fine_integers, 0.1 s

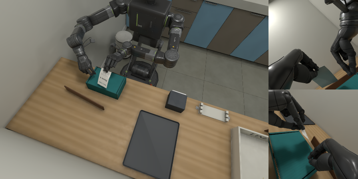R 619 -161 983, -3 30 -95, 77 62 17, 0, tips 16 44 124, 24 51 126, 6 48 124, -10 43 56, -22 42 51. L 600 -66 1049, 84 -10 -53, -52 11 -85, 0, tips 13 -39 124, 24 -48 125, 3 -50 125, -10 -43 56, -22 -42 51. Base. Camera 1041 267 1772, -47 -14 -87, -39 92 7
61862,-16135,98261,-12484,-26903,-3934,0,1602,4368,12370,2358,5112,12576,602,4763,12393,-998,4342,5604,-2177,4189,5093,60003,-6573,104950,-14741,17464,-9273,0,1330,-3909,12414,2418,-4840,12513,308,-4950,12525,-1007,-4265,5569,-2214,-4217,5065,0,0,0

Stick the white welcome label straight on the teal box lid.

61993,-18974,99005,-12600,-26841,-3955,0,1602,4368,12270,2357,4912,12476,601,4857,12494,-998,4242,5804,-2077,4089,5293,58756,-7566,104412,-15039,15102,-9595,0,1520,-5928,11614,2085,-3991,12180,561,-4027,11990,-1019,-4280,5562,-2176,-4226,5067,14,18,3
